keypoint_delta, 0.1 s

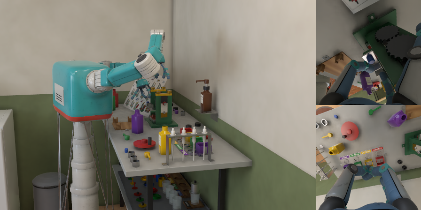R -5 300 2131, -1 100 -1, 73 1 68, 35, tips 0 -1 119, -6 0 104, 0 48 123, -85 0 114. L -76 504 2590, 24 91 -33, 84 -3 54, 126, tips 0 98 105, -7 0 111, 0 -99 106, -46 0 123. Base. Camera 646, 0 21 98, 100 0 0

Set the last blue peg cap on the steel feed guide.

R500500500511500510489500490t500509494i518500513m500500499r491500495 Lt500500500i500500500m500500500r500500500 B500500500
